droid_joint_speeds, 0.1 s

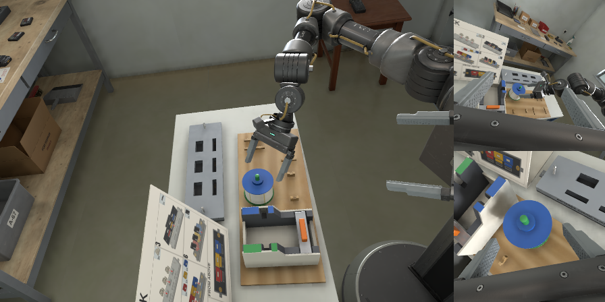R joints 88 85 -92 135 -53 -18 -69, 450 -392 973, 56 24 -79, 38 -92 -2, 102. L joints 167 3 -114 144 -22 -40 25, 348 -91 1288, 59 -75 -29, -68 -66 31, 110. Torso joints 731. Camera 704 133 1738, -19 -63 -75, -90 42 -13

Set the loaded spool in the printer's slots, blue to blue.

[-0.32, 0.32, -0.26, -0.15, 0.95, 0.26, -1.00, 0.07, 0.00, -0.01, 0.00, -0.01, 0.00, 0.00, 0.01, 0.00, 0.000]
